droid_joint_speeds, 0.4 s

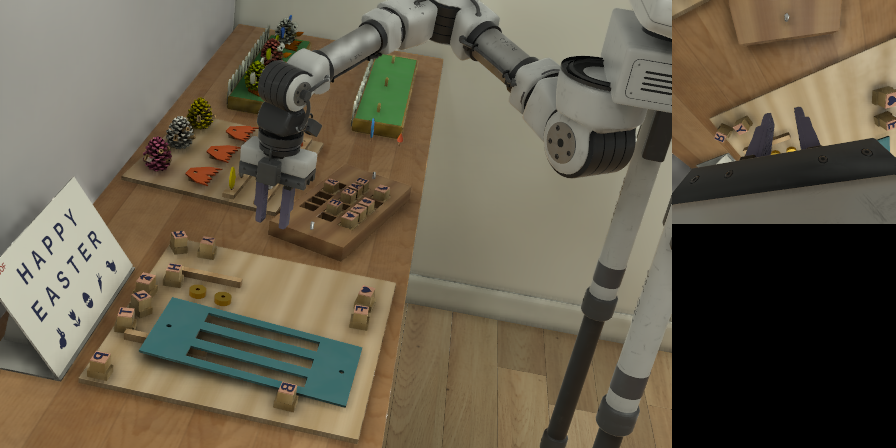R joints 53 104 -98 113 -80 78 160, 695 19 897, -1 -1 -100, -98 21 1, 30. Torso joints 632. Base. Camera 484 1402 1661, 7 -88 -48, -98 -15 13

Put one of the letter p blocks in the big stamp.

[-0.72, -0.09, 0.00, -0.53, 0.02, 0.11, 0.05, 0.73, 0.001, 0.000, 0.000, 0.000]
